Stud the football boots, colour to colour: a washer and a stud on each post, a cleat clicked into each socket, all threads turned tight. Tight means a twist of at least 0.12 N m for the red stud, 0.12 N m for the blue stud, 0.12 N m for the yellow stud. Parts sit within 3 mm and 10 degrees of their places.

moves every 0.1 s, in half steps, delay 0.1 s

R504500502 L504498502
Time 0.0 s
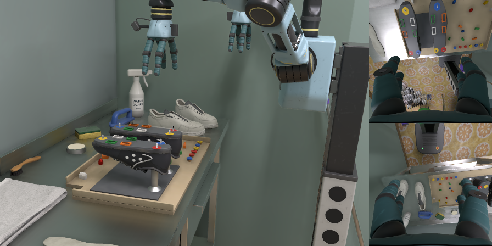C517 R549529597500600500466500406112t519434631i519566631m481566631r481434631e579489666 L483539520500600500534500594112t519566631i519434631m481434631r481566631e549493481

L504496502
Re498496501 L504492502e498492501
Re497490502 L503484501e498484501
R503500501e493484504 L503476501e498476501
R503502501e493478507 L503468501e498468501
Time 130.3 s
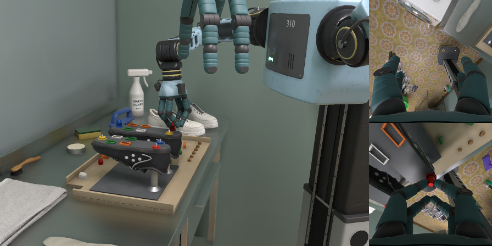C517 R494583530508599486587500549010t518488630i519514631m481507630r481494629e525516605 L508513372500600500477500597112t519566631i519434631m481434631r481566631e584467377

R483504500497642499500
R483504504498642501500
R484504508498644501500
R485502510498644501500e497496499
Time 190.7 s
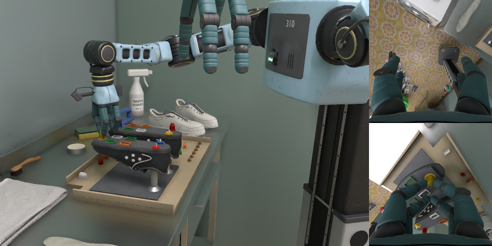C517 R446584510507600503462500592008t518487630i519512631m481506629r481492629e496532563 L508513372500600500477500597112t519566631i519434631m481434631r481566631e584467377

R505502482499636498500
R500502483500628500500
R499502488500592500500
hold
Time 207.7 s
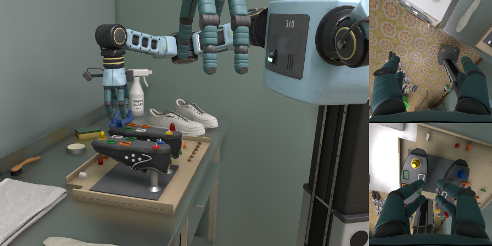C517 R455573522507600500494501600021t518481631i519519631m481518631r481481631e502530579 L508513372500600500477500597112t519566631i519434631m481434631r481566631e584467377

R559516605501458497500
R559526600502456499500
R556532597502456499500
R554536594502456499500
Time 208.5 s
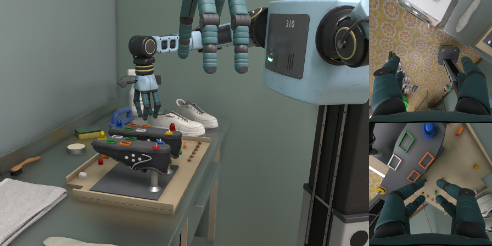C517 R473584554507600504446500584021t518481631i519519631m481519631r481481631e525522604 L508513373500600500477500597112t519566631i519434631m481434631r481566631e584467377

R548560581500456500500
R547568579502456499500
R544572576500456500500
R541582571500458500500
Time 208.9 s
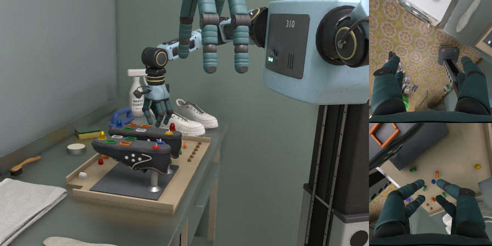C517 R480595567506600506426500568021t518481631i519519631m481519631r481481631e534515609 L508513373500600500477500597112t519566631i519434631m481434631r481566631e584467377

R538588563500460500500
R532588551500464500500
R529584539500470500500
R520570525501480502500
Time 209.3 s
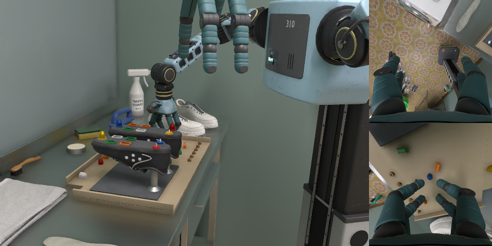C517 R486610577505600507414501550021t518481631i519519631m481519631r481481631e536514610 L508513373500600500477500597112t519566631i519434631m481434631r481566631e584467377

R515554514
R509530506
hold
hold
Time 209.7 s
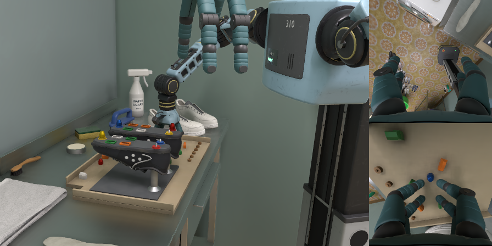C517 R487617579504600507411500546021t518481631i519519631m481519631r481481631e536517610 L508513373500600500477500597112t519566631i519434631m481434631r481566631e584467377

R502500499
hold
hold
R502506499
R501514497
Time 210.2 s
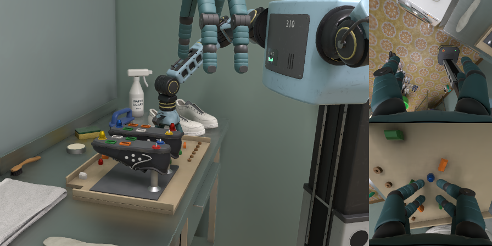C517 R487617578504600507412500547021t518481631i519519631m481519631r481481631e535517610 L508513373500600500477500597112t519566631i519434631m481434631r481566631e584467377

R501520497
R501520497
R502518499
R503512501
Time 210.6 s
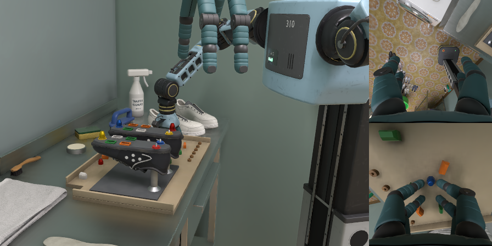C517 R487621578504600507411500547021t518481631i519519631m481519631r481481631e534519609 L508513373500600500477500597112t519566631i519434631m481434631r481566631e584467377

R503508501
hold
hold
hold
hold
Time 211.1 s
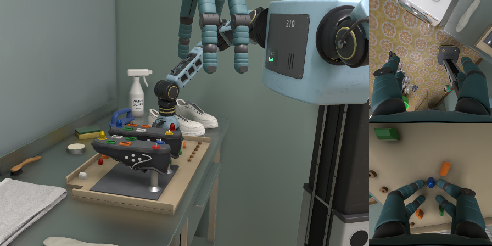C517 R487622578504600507412500547021t518482631i519519631m481519631r481481631e534520609 L508513373500600500477500597112t519566631i519434631m481434631r481566631e584467377

hold
R501500497
Rt501499500
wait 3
R503498501502500499500t500505500i500495500m500495500r500504500
hold
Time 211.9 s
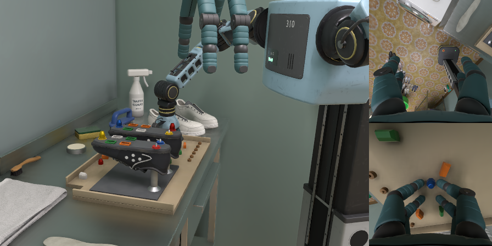C517 R487622578504600507411500547020t519482631i519518631m481518631r481482631e534520609 L508513373500600500477500597112t519566631i519434631m481434631r481566631e584467377

Rr500504500
Rt500505499i500492498m500493498r500507498
Rt500511495i500483492m500484493r500516493
Rt500511495i500482492m500484493r500516493
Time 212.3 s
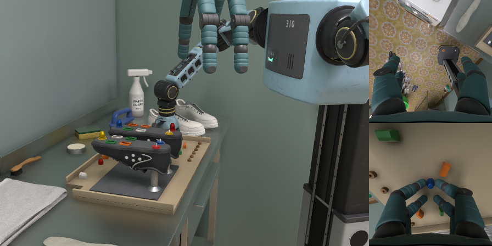C517 R487622578504600508411500547012t519486631i519514631m481509629r481490629e534520609 L508513373500600500477500597112t519566631i519434631m481434631r481566631e584467377

Rt500506497i500490496m500496498r500504498
R503498501t500502499i500495498m500504501r500497501
R503490501t500501500i500497499r500496502
R503478501t500503499i500495498m500502501r500498501
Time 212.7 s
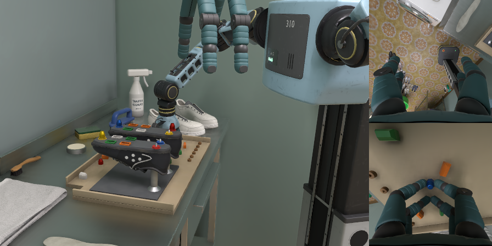C517 R487621578504600508411500547013t519485630i519514631m481508628r481491628e534520609 L508513373500600500477500597112t519566631i519434631m481434631r481566631e584467377

R503460498500494500500t500505498i500492497m500498499r500501499
R503444493500484500500r500502499
R500424483500460500500t500506498i500491497m500497499r500503499
R496410473500436500500t500507498i500489496m500496499r500504499
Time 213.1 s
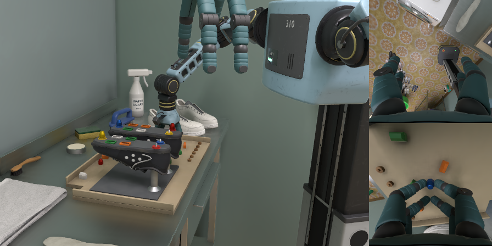C517 R487613577503600508408500538012t519486630i519514630m481507628r481492628e536515610 L508513373500600500477500597112t519566631i519434631m481434631r481566631e584467377

R494404458499416498500t500509497i500486495m500494498r500506498
R491404448499406498500t500510497i500485494m500492497r500508497
R489410437499400498500t500510496i500484493m500492496r500508496
R489416430500398500500
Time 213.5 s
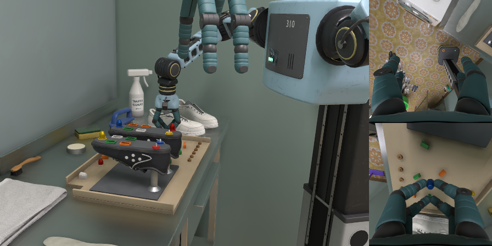C517 R485597569499600509401500489010t519487630i519514630m481506628r481493628e538511611 L508513373500600500477500597112t519566631i519434631m481434631r481566631e584467377

R489426423500396500500m500493497r500507497
R489432416500396500500t500508497i500487494m500495498r500505498
R488438411500396500500t500507497i500488495m500496498r500504498
R489444406500398500500t499506498m500497499r500503499
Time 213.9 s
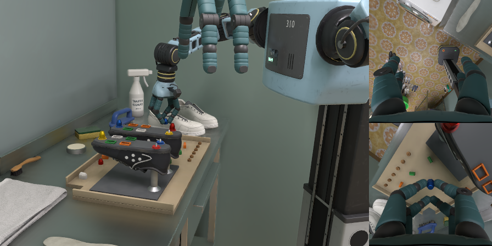C517 R483586555494600507424500434011t519487630i519514630m481506628r481493628e534514609 L508513373500600500477500597112t519566631i519434631m481434631r481566631e584467377

R490452403500398500500i500489496m500498499e443542469
R492458399500398500500t500506498r500503499e437544461
R494464395500398500500r500502499
R496472391499400498500t500506498i500490496m500498499
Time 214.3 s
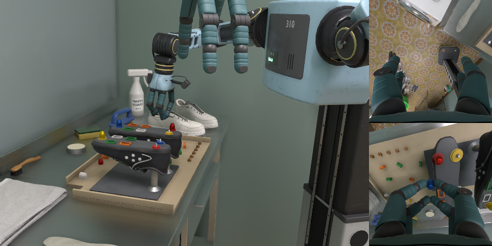C517 R481578539492600503474500403011t519486630i519514631m481506628r481493628e524522604 L508513373500600500477500597112t519566631i519434631m481434631r481566631e584467377

R498482387499402498500
R502490385498404501500t500505498
R503500384498406501500m500499499
R505508386498410501500r500501499
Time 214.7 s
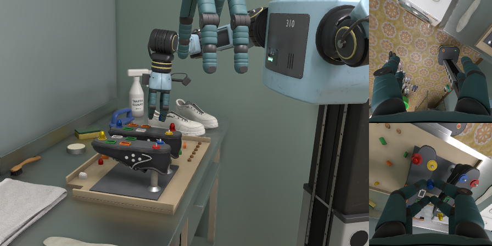C517 R480576519492600498530500405011t519486630i519514630m481506628r481493628e512530592 L508513373500600500477500597112t519566631i519434631m481434631r481566631e584467377

R507518396498420501500
R507524411498434501500t500507497i500488495m500496498r500504498
R506524431498458501500t500509496i500486494m500494497r500506497
R505520451498478501500i500485494m500493497r500507497
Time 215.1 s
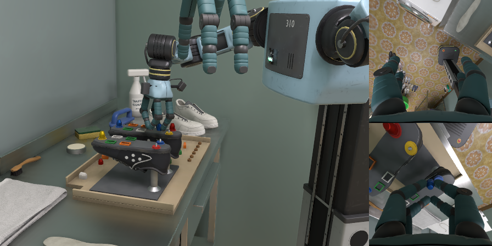C517 R481580503494600495565500424011t519487630i519514630m481506627r481493628e504535579 L508514372500600500477500597112t519566631i519434631m481434631r481566631e584467377

R503514472t500510497i500483493m500492497r500508497
Rt500506498i499488495m500496499r500504499
Rt500503500i499493498m500501501r500499501
Ri499494498m500502501r500498501
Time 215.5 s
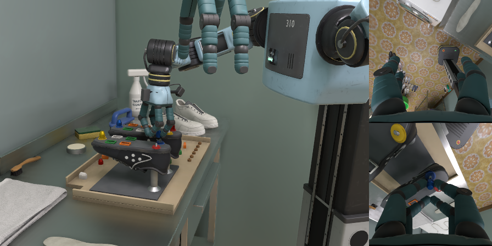C517 R481581499494600494568500426011t519486631i519513630m481506628r481493628e503537576 L508513372500600500477500597112t519566631i519434631m481434631r481566631e584467377

R502498503500500500500i499495498
Rt500503499i499496499m500502501r500498501
Ri499497499m500503501r500497501
R505500504i499496499
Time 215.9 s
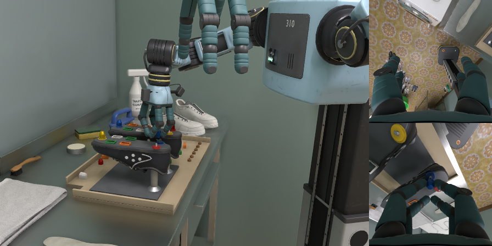C517 R481581499494600494568500426012t519486631i519514631m481509629r481491629e503536576 L508513372500600500477500597112t519566631i519434631m481434631r481566631e584467377

R507502507i499496498
R510504508i499495498
R507506507
R505508504
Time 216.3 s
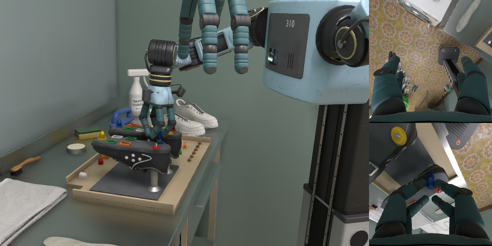C517 R482582500494600494568500426012t519486631i519514631m481510630r481489630e504537577 L508513372500600500477500597112t519566631i519434631m481434631r481566631e584467377

R504508502
R503510501
R501510502
R501510502
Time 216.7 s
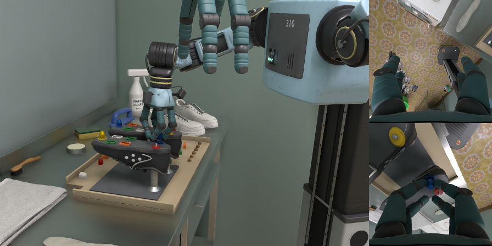C517 R482584500494600494568500426012t519486631i519514631m481510630r481489630e504537577 L508513372500600500477500597112t519566631i519434631m481434631r481566631e584467377

R502508503
R502506503i499496499
hold
Ri499496499
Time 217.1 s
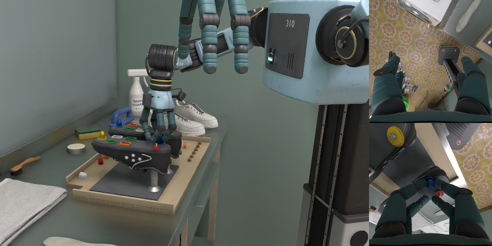C517 R482585500494600494568500426012t519486631i519514631m481509629r481490629e504537577 L508514372500600500477500597112t519566631i519434631m481434631r481566631e584467377

Ri499495499
Rt500503499i499494498m500498499r500502499
Rt500504499i499493498m500497499
Rt500506498i499490496m500494498r500506498
Rt500512495i499482492m500487494r500513494
R501502502500506500500t500516492i499475487m500482490r500518490
R499502506500542500500t500513494i499479490m500488493r500512493
R497500509500582500500t500507498i499488495m500496498r500504498
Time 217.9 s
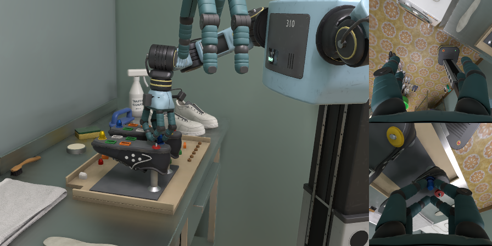C517 R482585500494600495566500425009t519488630i519513630m481505628r481494628e505538577 L508513372500600500477500597112t519566631i519434631m481434631r481566631e584467377

R496500512500612500500t500508497i499485494m500493497r500507497e501510494
R497500514500624500500t500511496i499481492m500490495r500510495
R500500517501630502500t500513494i499479490m500488493r500513493
R502500518501630502500t500514493i499478488m500486492r500514492
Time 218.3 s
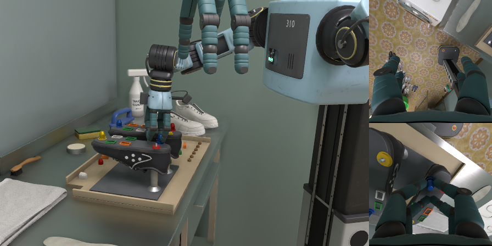C517 R481585502492600499510500401010t519487630i519513630m481505628r481494628e505540576 L508514372500600500477500597112t519566631i519434631m481434631r481566631e584467377

R504502517501630502500i498477488r500515492
R507500517500630500500t500514494i498477488m500486492e500506493
R508500516500630500500t500516493i498475486m500484490r500517490e494492499
R510500515500630500500i498473485m500482489r500518489e491484501
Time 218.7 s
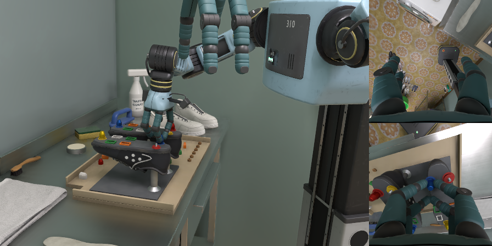C517 R482585504494600505439500420009t519487630i519513630m481505627r481494628e505542575 L508513372500600500477500597112t519566631i519434631m481434631r481566631e584467377

R513500513500632500500i498473485e491482501
R515500512500632500500i498474485e493488500
R516500509500630500500i498474485e494488502
R516500506500630500500i498474486e497496499
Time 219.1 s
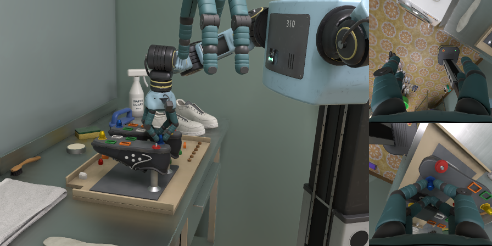C517 R484585506499600508401500484009t519487630i519513630m481505627r481494627e504540575 L508514372500600500477500597112t519566631i519434631m481434631r481566631e584467377

R517500503500630500500i498474486e496490501
R517500500500630500500t500517492i498474485e498496501
R515500497500630500500i498474485e502504499
R515500494500630500500i498474486e508514497
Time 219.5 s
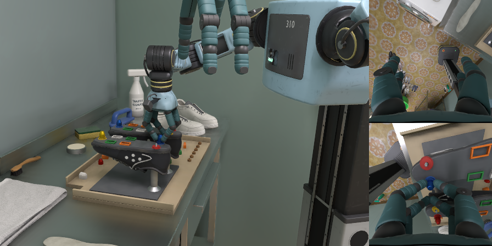C517 R486585505505600507417500556009t519487630i519512630m481505627r481494627e504539575 L508514372500600500477500597112t519566631i519434631m481434631r481566631e584467377

R513500494500630500500i498474485e509520496
R512500492500624500500i498474485e509520496
R508500494499590498500i498474485
Ri498474485
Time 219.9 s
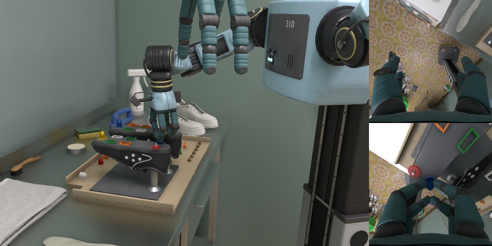C517 R488585503508600502475500597009t519487630i519512630m481505627r481494627e505542575 L508514372500600500477500597112t519566631i519434631m481434631r481566631e584467377

Ri498474485
Ri498474485
Ri498474485
R505500504500500500500i498474485
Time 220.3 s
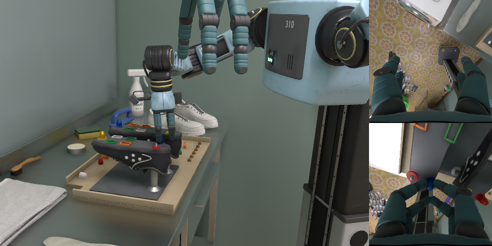C517 R488585503509600501489500599009t519487630i519512630m481505627r481494627e506542575 L508514372500600500477500597112t519566631i519434631m481434631r481566631e584467377

Ri498474485
Ri498474485
R507500503t500509496i499486494m500491495r500510495
R508500502500498500500t500499500i500499500m500501500r500501500
R509500503500474500500t500498500i500502500m500502500r500498500
R506500508501430497500t500498500i500503500m500502500r500497500
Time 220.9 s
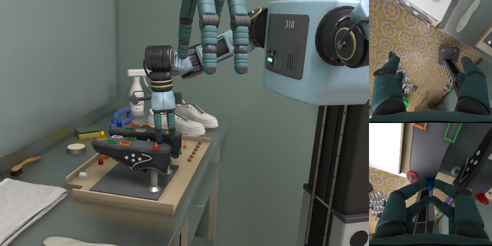C517 R488585503508600501489500599012t519485630i519514630m481506628r481493628e506542575 L508514372500600500477500597112t519566631i519434631m481434631r481566631e584467377

R500498514502392496500
R494498516502370496500
R488498515502362496500
R485498513502360496500t500501500i500499499
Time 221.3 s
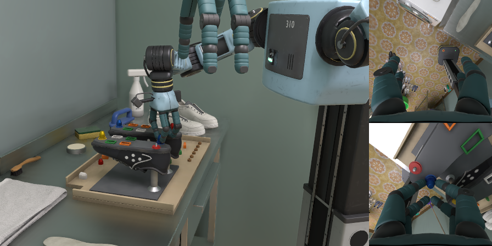C517 R488585505508599507435500576016t519484630i519517630m481508628r481491628e504540574 L508513372500600500477500597112t519566631i519434631m481434631r481566631e584467377

R485496510503360498500e484470498
R483496507504360499500
R483496504504362499500
R484496501506362501500
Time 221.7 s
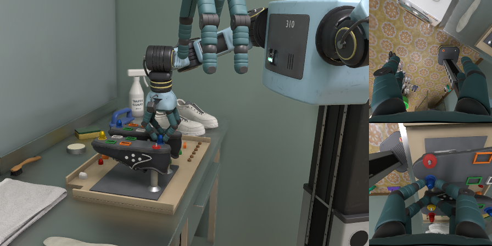C517 R485585506501599513400500505015t519484630i519516630m481508628r481491628e501535574 L508514372500600500477500597112t519566631i519434631m481434631r481566631e584467377

R483498497504360502500
R486498493504360502500
R488498489502360503500e496474512
R489496488502360503500
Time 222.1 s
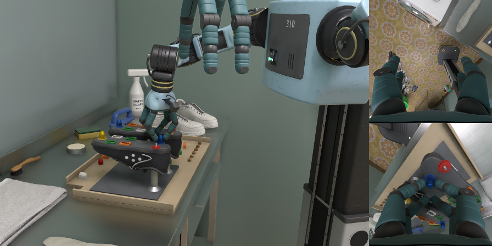C517 R482584505489599511427500432015t519484630i519516630m481508628r481491628e501532575 L508513372500600500477500597112t519566631i519434631m481434631r481566631e584467377

R493496486502360503500t499502499
R497496485501362504500
R500496483501362504500
R506498484499362506500
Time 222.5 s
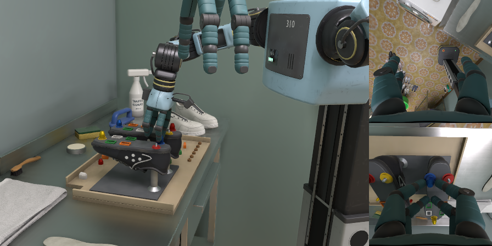C517 R480584502482598500499500400015t519485630i519516630m481508628r481491628e501528579 L508513372500600500477500597112t519566631i519434631m481434631r481566631e584467377

R509498484498360504500
R513498487498360504500e510478525
R515496490495360503500
R516496492495360503500t501501500
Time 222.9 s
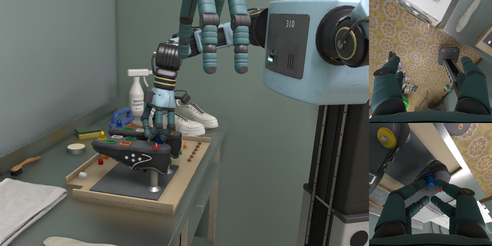C517 R482584499486598486571500430015t518485630i519516630m481508628r481491628e503525583 L508513372500600500477500597112t519566631i519434631m481434631r481566631e584467377

R518496495494360502500
R518498498496360501500i500499500
R518498502496360501500
R518498505494360499500t499500500
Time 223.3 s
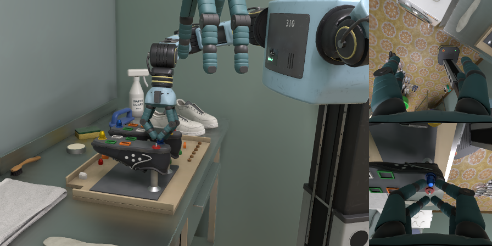C517 R485583498501597478600499503014t519486630i519516630m481508628r481491628e503524584 L508513372500600500477500597112t519566631i519434631m481434631r481566631e584467377

R517496508494360499500t500499500
R515496512495360496500t500499500i500499500e480496470
R512496511496384498500e481494472
R508498509496428498500
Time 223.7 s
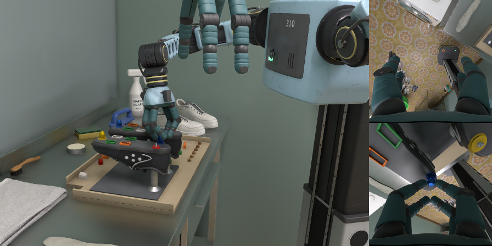C517 R488583499519597484567499574015t519485630i519516630m481508628r481491628e501523580 L508513372500600500477500597112t519566631i519434631m481434631r481566631e584467377

Ri500499500
R502500503500490500500
hold
hold
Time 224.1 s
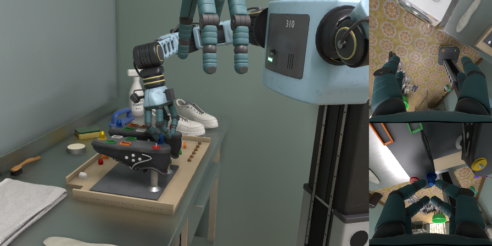C517 R488583500523596487549500587015t519485630i519516630m481508628r481491628e500523579 L508513372500600500477500597112t519566631i519434631m481434631r481566631e584467377

Rt499502501i500497501m500504503r500498503
R501500502500498500500i500500501
Rt500502501i500503501m500503503
Rt500501500i500496499m500499500r500501500
Rt500503498i500492497m500494497r500505497
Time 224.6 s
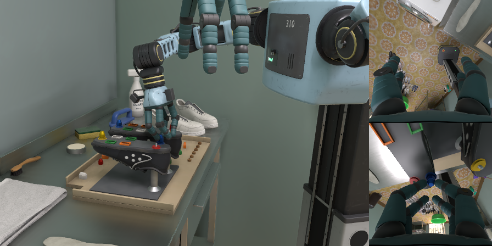C517 R488583500523597488549500587013t519487631i519516631m481511631r481489631e500523579 L508513372500600500477500597112t519566631i519434631m481434631r481566631e584467377

R501504502498508501500t500505498i500490497m500492497r500507497
R499504498499546503500m500494498
R494502495501590502500t500503499
R490502492500622500500
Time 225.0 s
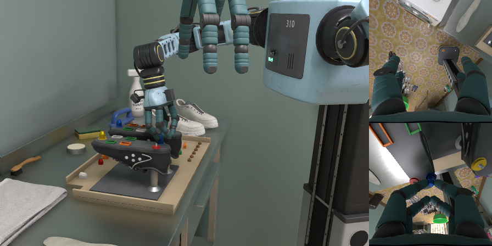C517 R488583500520597485560500580009t519488630i519514630m481506629r481493629e501523581 L508513372500600500477500597112t519566631i519434631m481434631r481566631e584467377

R486502493497638499500
R485502496497642499500e518498526
R483502500498644501500
R484502501498644501500
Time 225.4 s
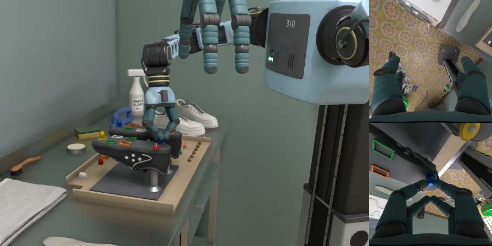C517 R485583498504597475599500516009t518488630i519513630m481506629r481493629e504523586 L508513372500600500477500597112t519566631i519434631m481434631r481566631e584467377

R485502506498644501500
R484502508497644499500
R486502512498644501500
R488502515498644501500
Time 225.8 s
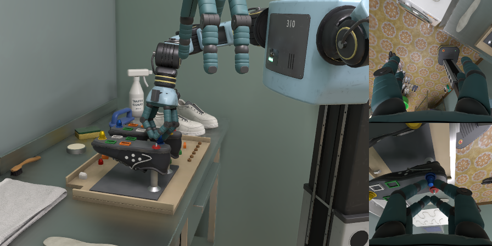C517 R482583499485597480579500438009t518488630i519513630m481506629r481493629e504525585 L508513372500600500477500597112t519566631i519434631m481434631r481566631e584467377

R492502517498644501500e482520464
R495502518499644503500e479518459
R498502518499644503500
R503502519499644503500
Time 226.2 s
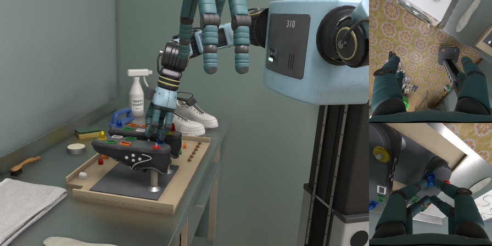C517 R481583502475597498508500400009t518487630i519513630m481506629r481493629e501529578 L508513372500600500477500597112t519566631i519434631m481434631r481566631e584467377

R505502518501644502500
R510502518501644502500e484516455
R513502515501644502500e477488460
R515502512501644502500e475466466
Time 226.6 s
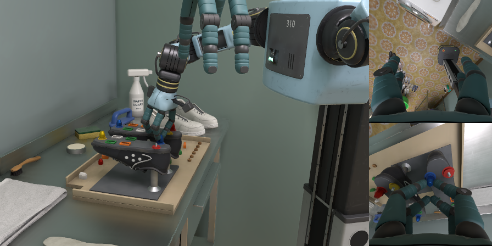C517 R482583505481597517433500426009t518487630i519512630m481506629r481493629e499531571 L508513372500600500477500597112t519566631i519434631m481434631r481566631e584467377

R517502510501644502500e478460474
R518502505500644500500e486474483
R518502502500644500500e492480491
R519502499500644500500e498494497
